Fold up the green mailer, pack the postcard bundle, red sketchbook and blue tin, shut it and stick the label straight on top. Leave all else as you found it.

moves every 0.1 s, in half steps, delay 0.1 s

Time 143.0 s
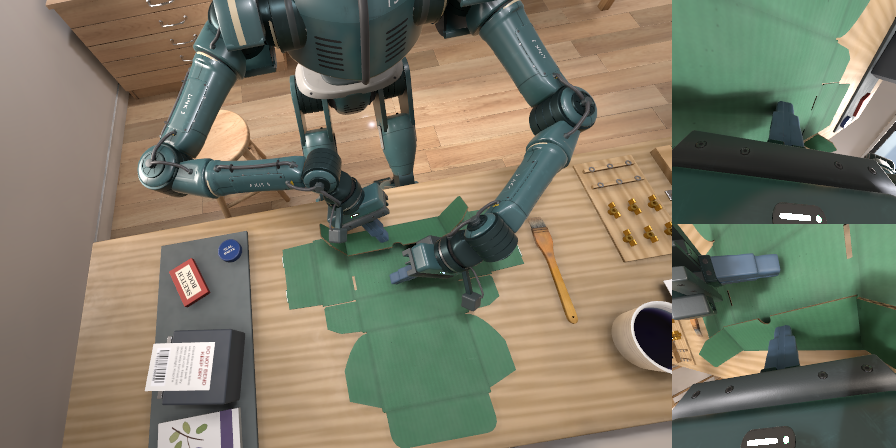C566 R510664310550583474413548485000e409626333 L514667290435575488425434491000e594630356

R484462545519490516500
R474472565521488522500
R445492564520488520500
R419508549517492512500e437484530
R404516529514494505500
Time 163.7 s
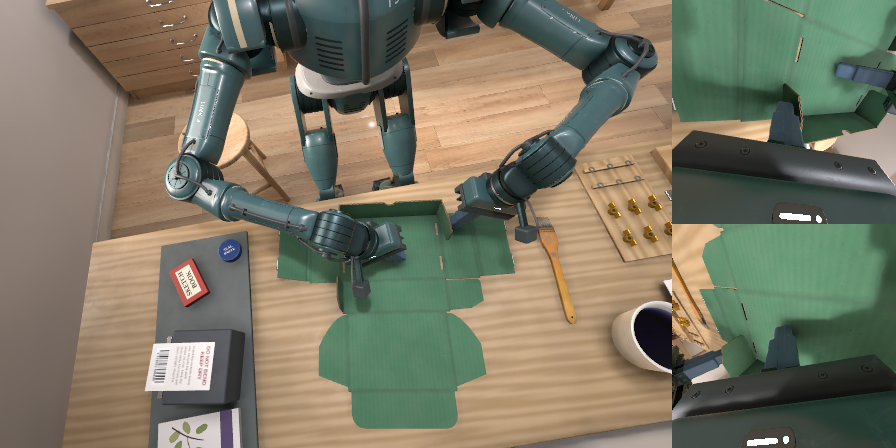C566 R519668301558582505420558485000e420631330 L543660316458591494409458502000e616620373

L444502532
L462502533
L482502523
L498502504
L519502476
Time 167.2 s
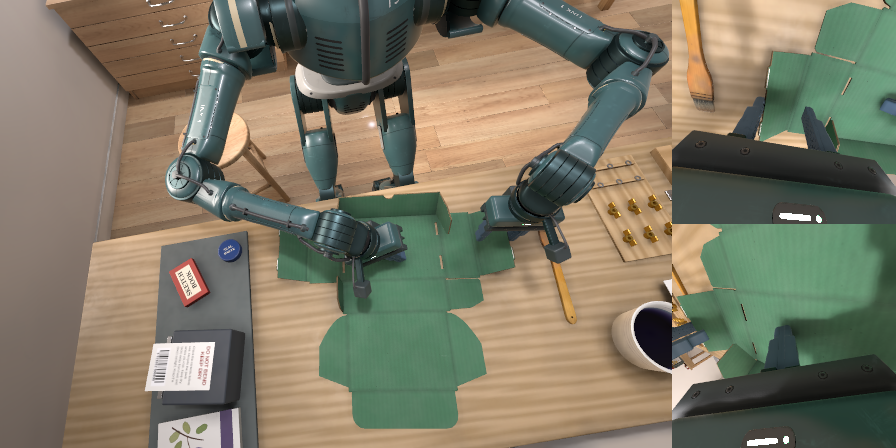C566 R519668301556582505419557485000e420631330 L563656308494600499400494500052e612612366

L489504488
L525512474
L514516442
R496544501 L481514419
L461516409
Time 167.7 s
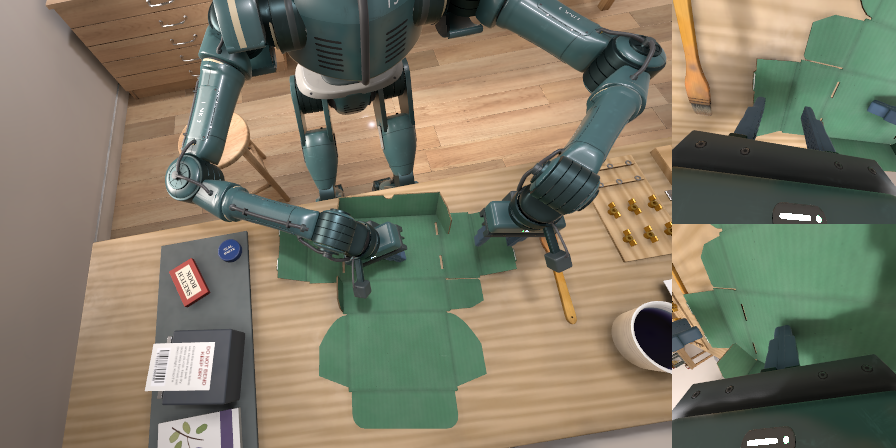C566 R519668301557582505419557485000e420631330 L561655303492600500400492500050e609612363

L461520412
L469532436
L477544460
L488550481
L490546490
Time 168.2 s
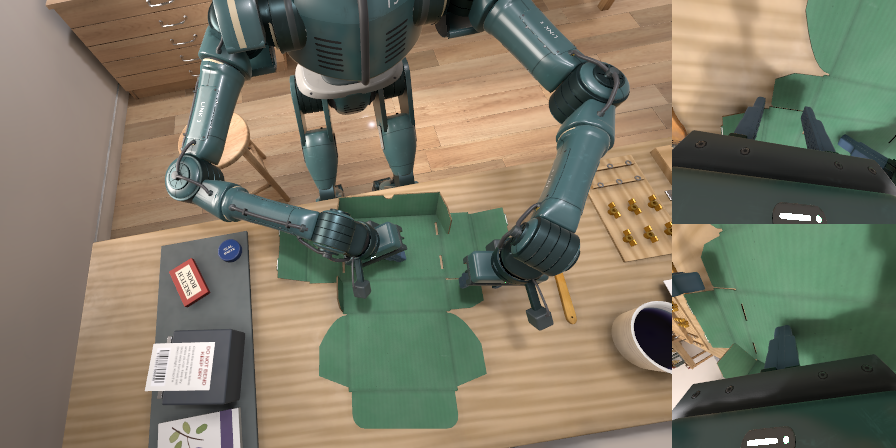C566 R519668301557582505419557485000e420631330 L553662285491600500400491501050e592613351

L486532495
L479514496
L480504497
L480502497
R498544501 L479496498
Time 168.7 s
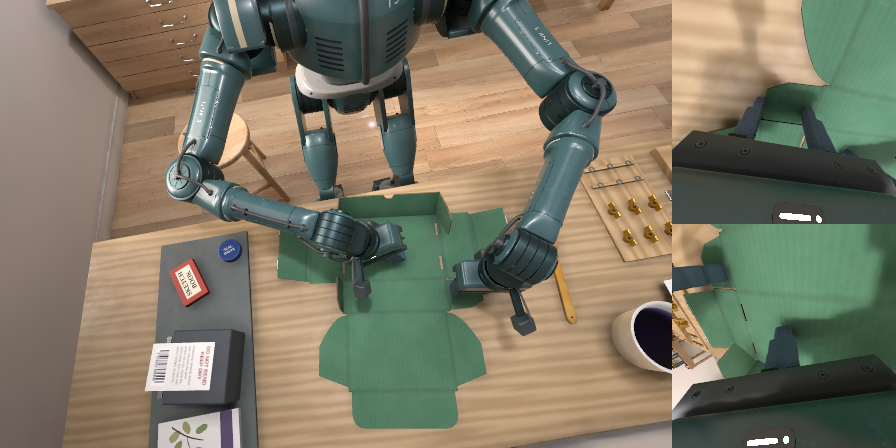C566 R519668301557582505419557485000e420631330 L550668284493600500400493500052e590616350

L479486498
L476476498501502504500
L472468499
L462462499501502512500
L452460499500502520500
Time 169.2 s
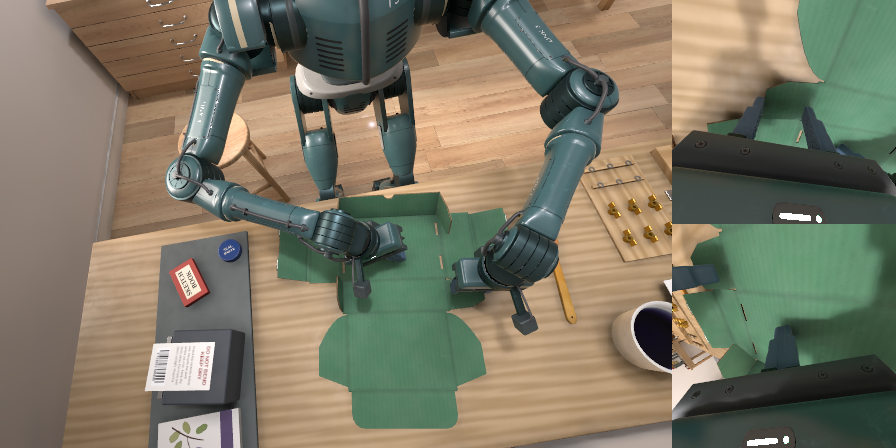C566 R519668301556582505419557485000e420631330 L550663284494600500400494499052e589613349

L442468499501502524500
L434482499500504530500
L432502499497502532500
L432524499492500536500
L436540498489498536500
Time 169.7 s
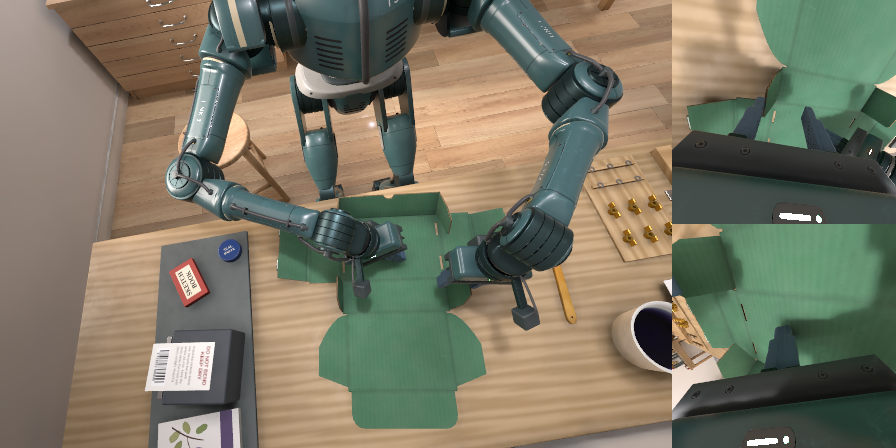C566 R519668301557582505419557485000e420631330 L539651284478597497403478500051e589611349

L446554498491496534500
L462564499492494533500
L463532498489494536500
L472524499493496528500
L480530497496498521500
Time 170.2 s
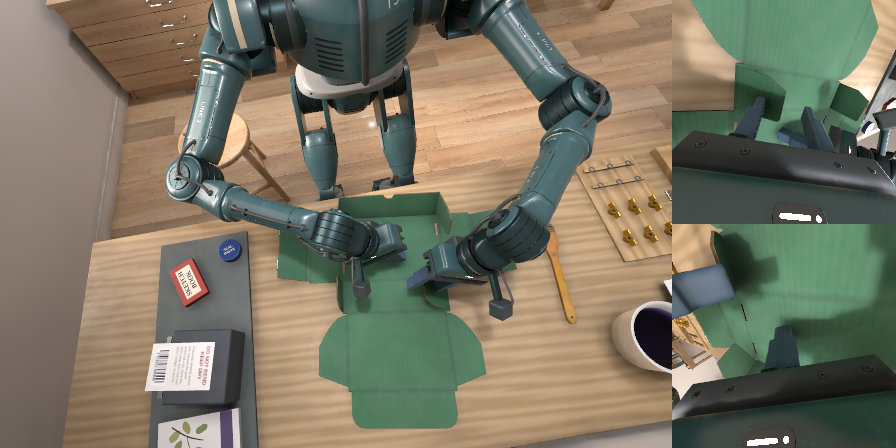C566 R519668301557582505419557485000e420631330 L526658284451586486413451500050e594622353

L492522496
L498510497501500504500
hold
hold
R497544502495514506500 L512490496503502490500
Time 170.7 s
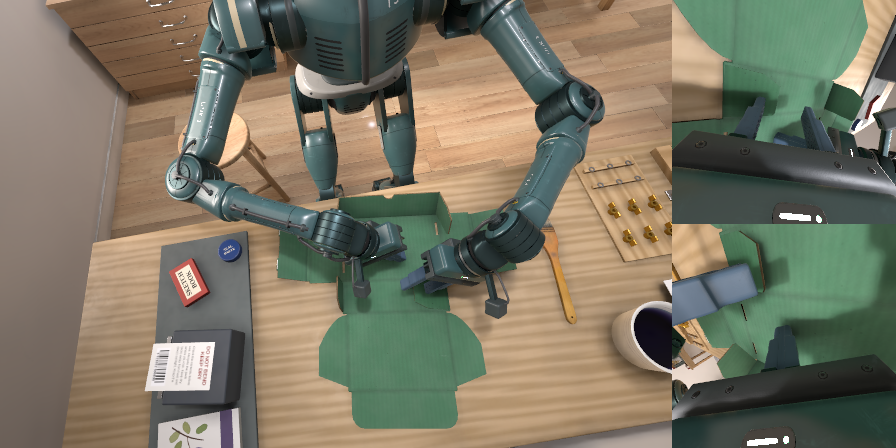C566 R519668301557582505419557485000e420631330 L523661284444581484418443500050e595627355

R495544504489526506500 L524476495506502478492
R495544504488532504500 L530478490507502470500
R495544506491532504500 L530494487508502467487
R496544508495520506500 L531504484506502465500
R496544508500508507500 L532510483506502465491
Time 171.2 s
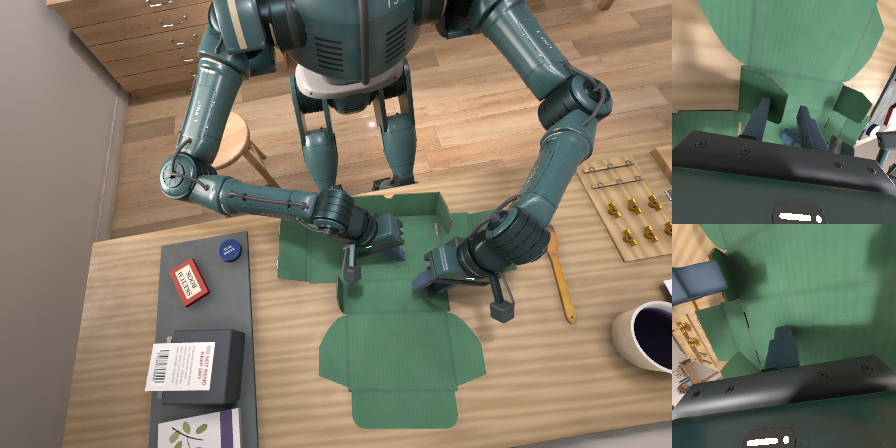C566 R519668301557581485418557496000e416631332 L528657283460591489408460500034e591619351

L532512483506502465500
L532512486506502465491
L532510486506502465500
L531508484506502468500
L519506488504500479500
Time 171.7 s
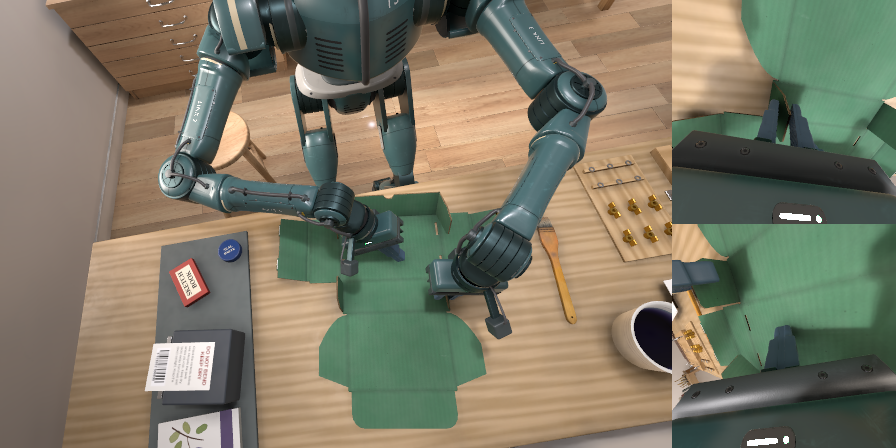C566 R518668301556580481418557497000e416632332 L537659280491599494400491500016e582611346

hold
hold
L500504497500500500484
hold
hold
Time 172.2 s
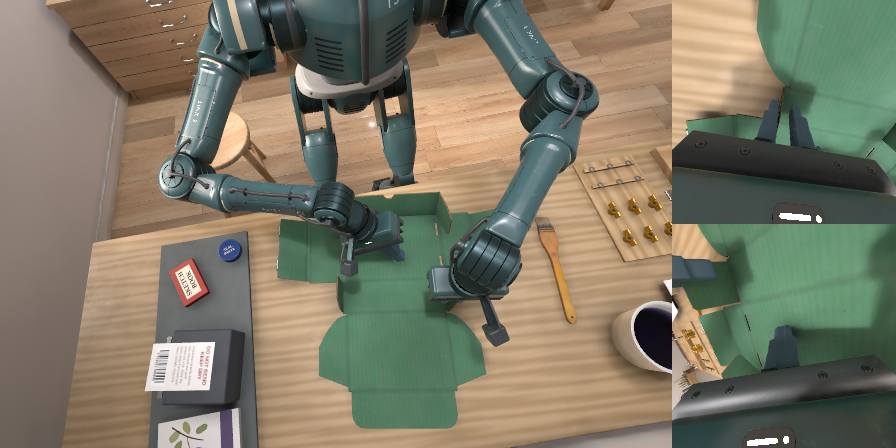C566 R518668301556580481418557497000e416632332 L539660279500600496400500500015e578610344

hold
L496502498501502502500
hold
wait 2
L496496505492502503507
L495488514484502502500
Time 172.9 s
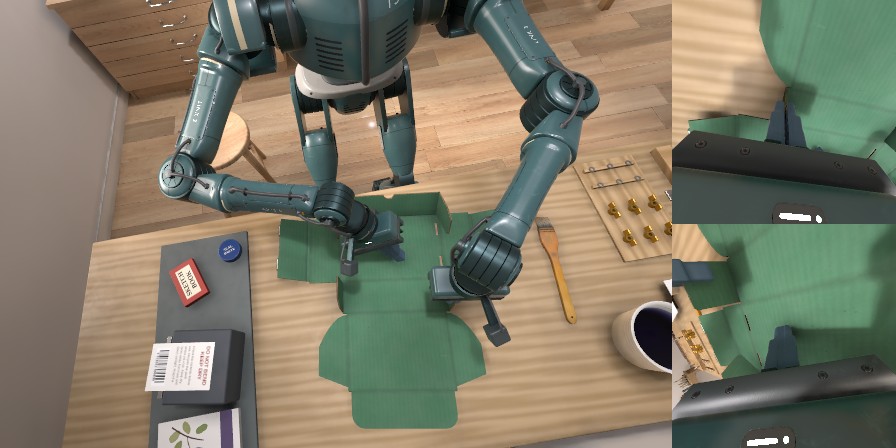C566 R518668301556580481418557498000e416632332 L540660279501600496400501500002e578609344

L496484521482502503500
L495484524484502502500
L495486526484502502500
L494488529487502502500
L494490532487502502507
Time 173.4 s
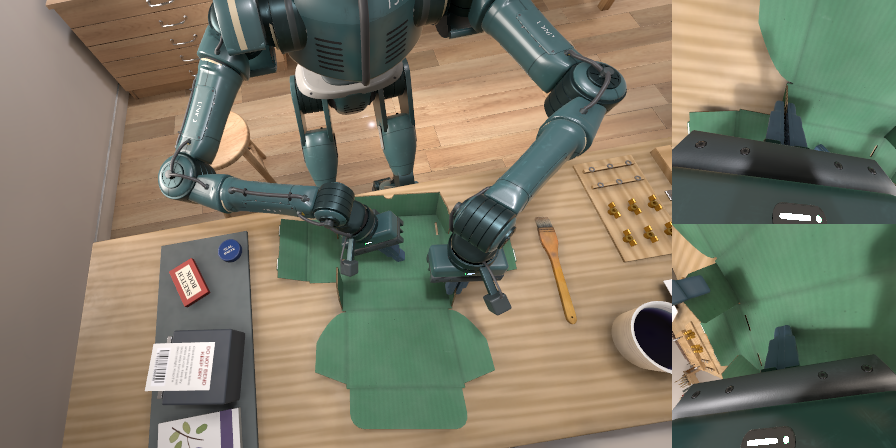C566 R518668301556580481418557498000e416632332 L540656283501598478400501499003e590610349

L494494532488504501500
L496498531488504501500
L496500531487504502500
L494504532486502501500
L496506531487502500500
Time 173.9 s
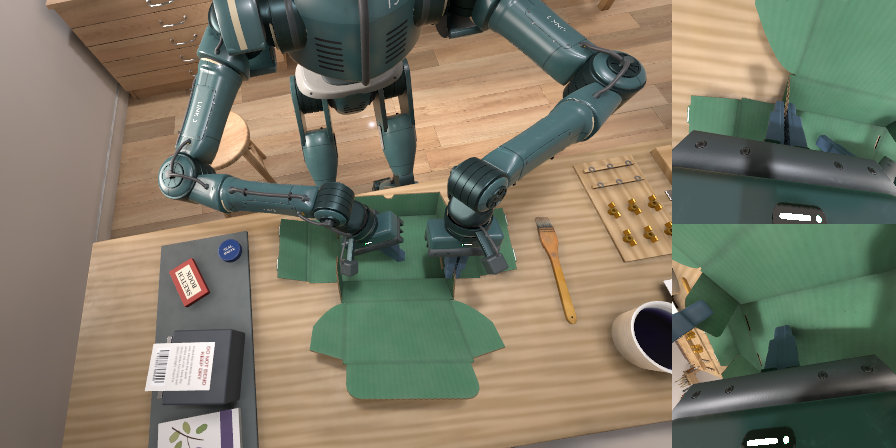C566 R518668301556580481418557498000e416632332 L540655290500593464400500499003e599610355

L496510531488504501500
L496512531488504501500
L496514531488502501500
L496516531487502500500
L496518531487504500500
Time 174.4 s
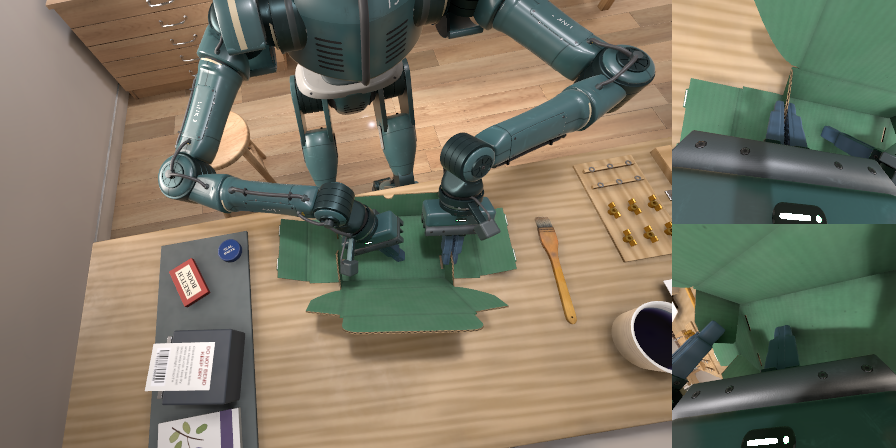C566 R518668301556580481418557498000e416632332 L540656296501587450400500499003e605612360

L496518528488504501500
L496518528488502501500
L495518526490502500500
L494514519494504499500
hold
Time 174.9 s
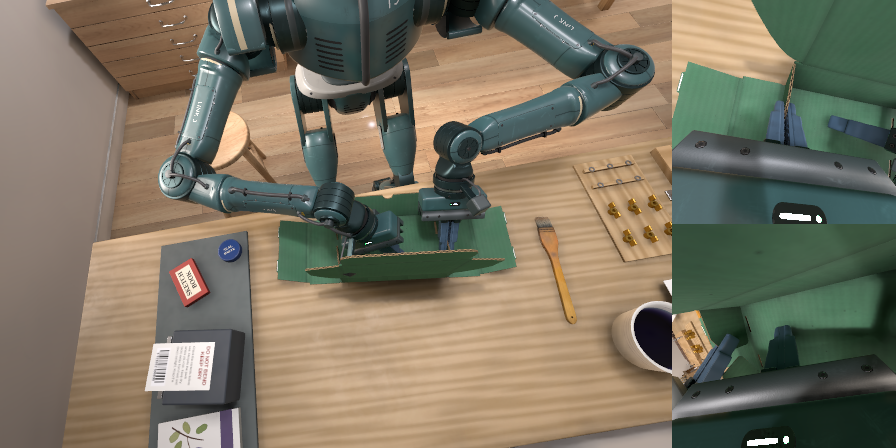C566 R518668301556580481418557498000e416632332 L540660302501579439400500499003e609616364

L496504508
hold
R498540507 L496504505503502500490
R496518508e506494495 L497506502501500502500
R494490509504500509510e506480491 L499508498500500500500
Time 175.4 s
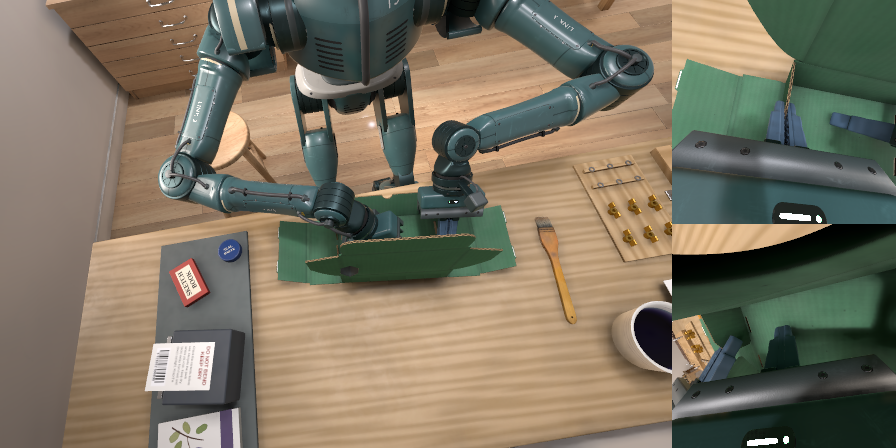C566 R518668301556580481418557498000e416632332 L540660303501578437400501500002e610617364

R481462514499500516507e500464487
R466446518495502524508
R456444518490504530500
R449454519486504535509
R444458519486504538500
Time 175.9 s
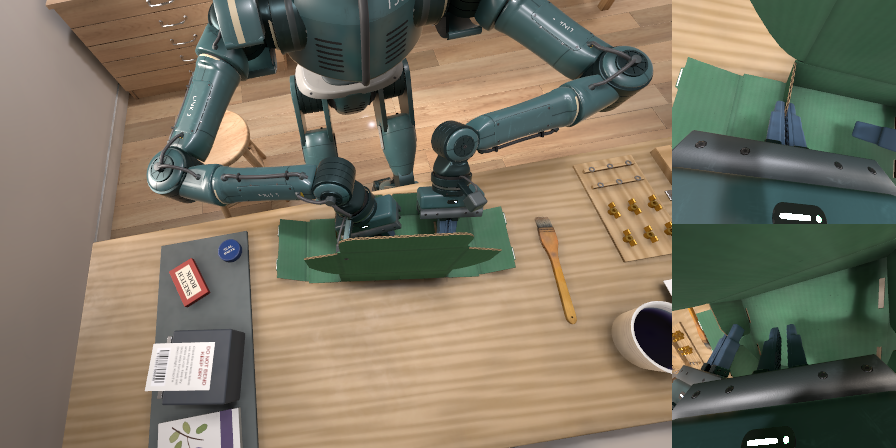C566 R512658305542588478410543498010e416622329 L539660303501578437400500500002e609617364

R444460522486504538507
R442468523484504535500
R440476520478502531508
R438490517472502526500
R442508513468504521500
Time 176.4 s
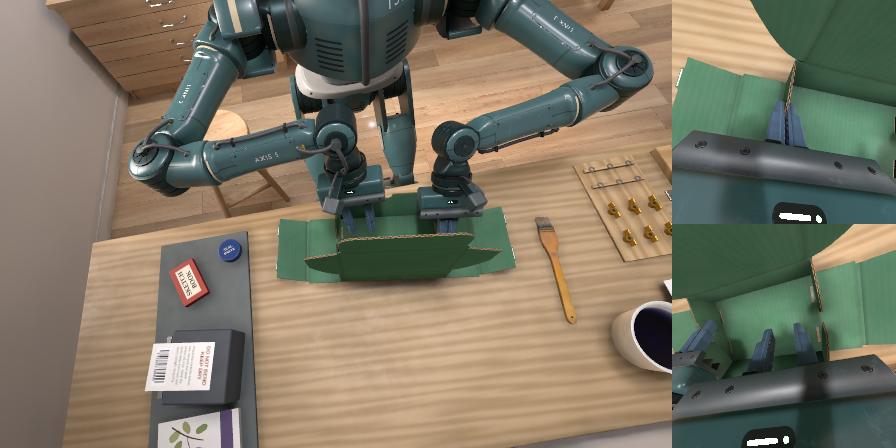C566 R497648310513592463401512497031e416610327 L539660303501578437400500500002e609617364

R457532503470504513503e485502506
R474550489472502509500
R490564480475500504500
R499568476480500500496
R502560479487500500500
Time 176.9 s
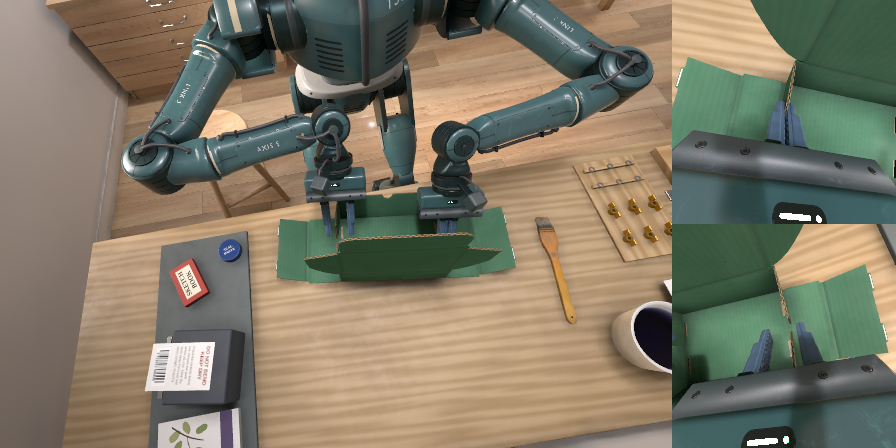C566 R488657310501579439400500498034e413613328 L539660303501578437400500500002e609617364

R502542483494500499495
R503524480
R502516473500500500494
R500518467
R499520468500500500480e498498501
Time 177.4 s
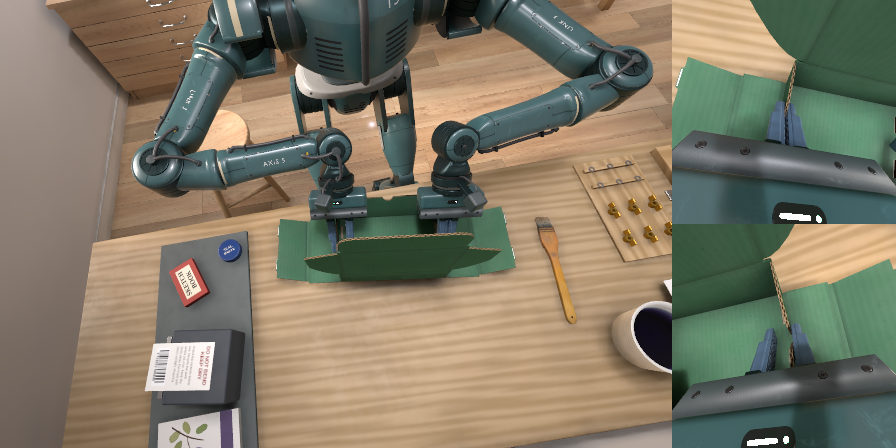C566 R488665304502576435400500498020e413618329 L539661303501578437400500500002e609617364

R500514483
hold
hold
hold
hold
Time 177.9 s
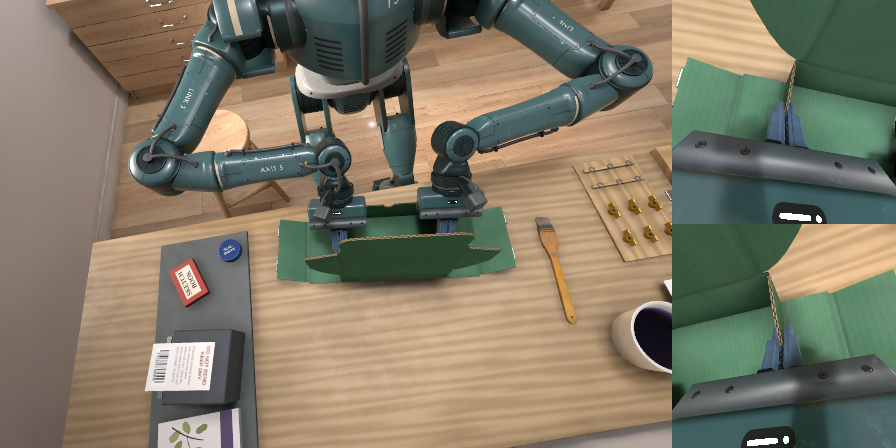C566 R487666300501577436400500498003e412616329 L540661303501577437400501499002e609617364

L500504500502502499514
L500496500503502500500
L502468506512502506500
L508438511524500512506
L520428513529502518500
